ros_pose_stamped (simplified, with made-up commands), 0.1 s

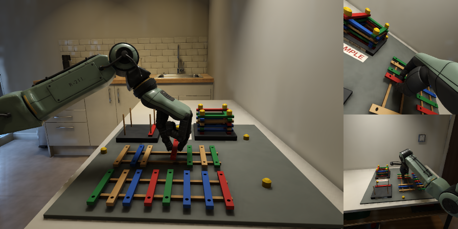R 624 180 47, 0 0 -100, 98 -21 0, 0, tips 19 42 148, 22 70 150, 8 53 79, -13 49 71. Base. Camera 605 -366 284, 2 96 -26, 100 -3 -2
pose: {position: {x: 0.6240, y: 0.1801, z: 0.0471}, orientation: {x: 0.776, y: 0.630, z: 0.001, w: 0.000}}
gripper: {position: 0.0000}
thumb: {thumb_x: 0.0191, thumb_y: 0.0423, thumb_z: 0.1481}
index: {index_x: 0.0216, index_y: 0.0701, index_z: 0.1499}
middle: {middle_x: 0.0082, middle_y: 0.0525, middle_z: 0.0794}
ring: {ring_x: -0.0133, ring_y: 0.0491, ring_z: 0.0712}
base: {forward: 0.0000, left: 0.0000, turn_left: 0.000}

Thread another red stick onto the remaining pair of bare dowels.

pose: {position: {x: 0.6136, y: 0.1924, z: 0.0879}, orientation: {x: 0.776, y: 0.630, z: 0.000, w: 0.000}}
thumb: {thumb_x: 0.0205, thumb_y: 0.0542, thumb_z: 0.1446}
index: {index_x: 0.0233, index_y: 0.0589, index_z: 0.1463}
middle: {middle_x: 0.0082, middle_y: 0.0525, middle_z: 0.0777}
ring: {ring_x: -0.0133, ring_y: 0.0497, ring_z: 0.0686}
base: {forward: -0.0002, left: 0.0000, turn_left: 0.000}
